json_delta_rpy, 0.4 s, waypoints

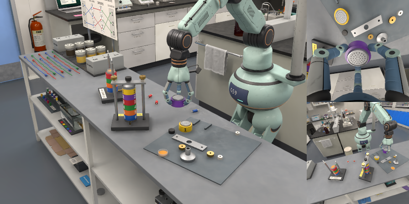R 561 183 203, 1 1 -100, 55 84 1, 55, tips 0 -34 146, 30 18 147, -32 18 146. Base. Camera 1186 1220 783, -40 -81 -44, -89 45 -2

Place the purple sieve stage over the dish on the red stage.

{"arm": {"position": {"x": -1.5, "y": -135.3, "z": 66.2}, "rotation": {"roll": -0.4, "pitch": 0.3, "yaw": -2.6}, "grip": 0.28, "thumb": {"thumb_x": 0.0, "thumb_y": 10.9, "thumb_z": -3.4}, "index": {"index_x": -13.5, "index_y": -7.9, "index_z": -4.7}, "middle": {"middle_x": 13.8, "middle_y": -7.7, "middle_z": -4.6}}}
